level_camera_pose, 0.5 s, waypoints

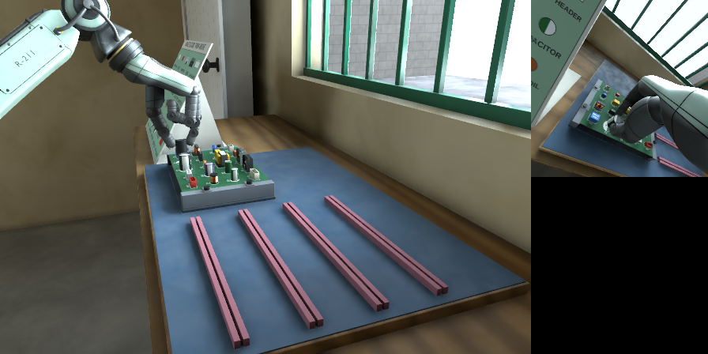R -168 194 745, 5 100 0, 97 -5 22, 8, tips 20 37 148, 22 74 150, 8 54 78, -13 51 69. Base. Camera 291, -1 35 94, 100 2 0
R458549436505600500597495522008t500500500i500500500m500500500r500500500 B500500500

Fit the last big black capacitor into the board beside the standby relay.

R458551436505600501597495522000t501506499i501495499r500499500
